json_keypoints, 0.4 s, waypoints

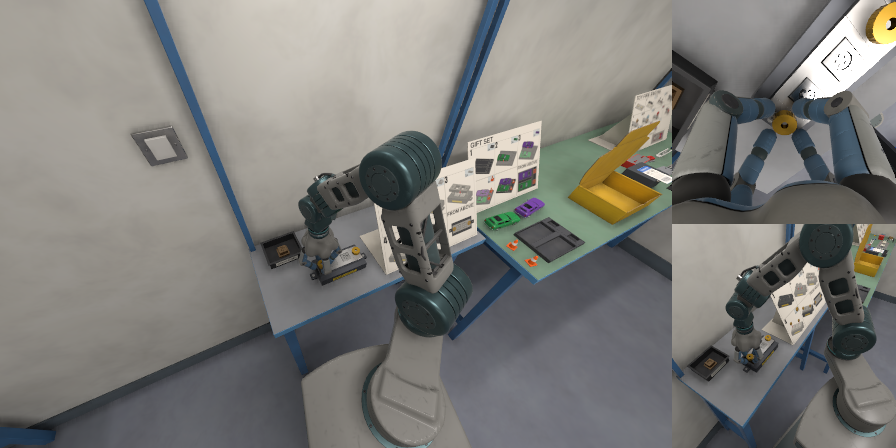R 476 86 64, 0 0 -100, -99 -14 0, 35, tips 0 -27 158, 26 0 158, 0 27 158, -26 0 157. Base. Camera 17 145 760, 66 -15 -74, -23 -97 0
{"arm": {"points": [476.2, 86.3, 184.1, 503.4, 89.9, 64.1, 448.9, 81.9, 64.1], "thumb": [0.0, -27.0, 157.6], "index": [26.3, 0.0, 157.8], "middle": [0.0, 27.1, 157.8], "ring": [-26.5, 0.0, 157.2]}, "base": [0.0, 0.0, 0.000]}

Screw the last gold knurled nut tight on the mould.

{"arm": {"points": [476.0, 85.5, 184.0, 497.4, 87.2, 64.0, 454.6, 83.0, 64.0], "thumb": [0.0, -22.0, 157.6], "index": [20.3, 0.0, 157.8], "middle": [0.0, 21.1, 157.8], "ring": [-21.6, 0.0, 157.1]}, "base": [1.0, 0.0, 0.001]}
